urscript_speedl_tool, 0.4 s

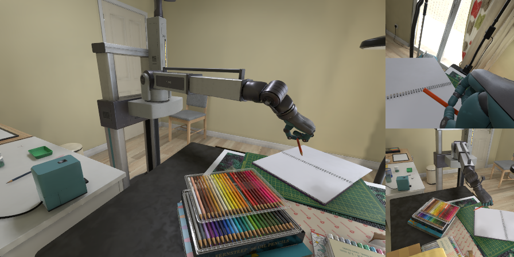R 407 254 618, 13 95 27, 95 -4 -32, 0, tips 18 39 103, 20 54 102, 7 32 70, -8 28 64, -17 30 56. Camera 412, 1 32 95, 100 -2 0

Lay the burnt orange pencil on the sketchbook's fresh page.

speedl(in_tool([0.052, 0.067, 0.200, 0.12, -0.19, -0.22]), a=5)
rq_move(255)
set_thumb([0.000, 0.000, 0.000])
set_index([0.000, 0.000, 0.000])
set_middle([0.000, 0.000, 0.000])
set_ring([0.000, 0.000, 0.000])
set_little([0.000, 0.000, 0.000])
